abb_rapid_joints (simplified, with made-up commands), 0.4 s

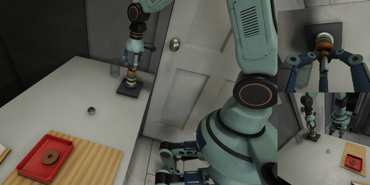R joints 22 18 103 5 49 -80, 427 -179 149, 0 0 -100, 57 82 0, 21, tips 0 -18 147, 18 10 146, -15 8 146. Torso joints 159. Base. Camera 282 487 521, 11 -78 -62, -96 -23 13
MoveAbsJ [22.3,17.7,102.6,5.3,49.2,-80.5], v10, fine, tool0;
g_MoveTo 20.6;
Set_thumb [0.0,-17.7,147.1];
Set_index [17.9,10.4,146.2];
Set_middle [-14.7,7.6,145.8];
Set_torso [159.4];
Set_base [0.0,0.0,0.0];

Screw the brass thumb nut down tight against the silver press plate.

MoveAbsJ [22.1,17.7,102.7,5.6,49.1,-28.6], v10, fine, tool0;
g_MoveTo 6.0;
Set_thumb [0.0,-3.0,140.1];
Set_index [2.7,1.2,138.0];
Set_middle [-1.2,0.9,138.4];
Set_base [-0.1,0.1,0.0];
